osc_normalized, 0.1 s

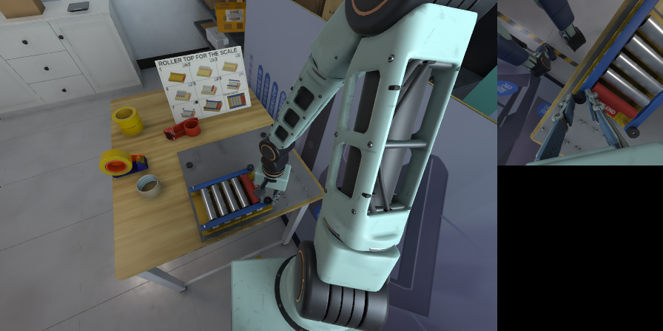R 327 43 82, 0 0 -100, 34 94 0, 26. Camera -6 131 735, 59 -3 -80, -6 -100 0

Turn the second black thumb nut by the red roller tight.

[0.002, 0.001, 0.000, -0.002, 0.000, -0.342, 1.00]
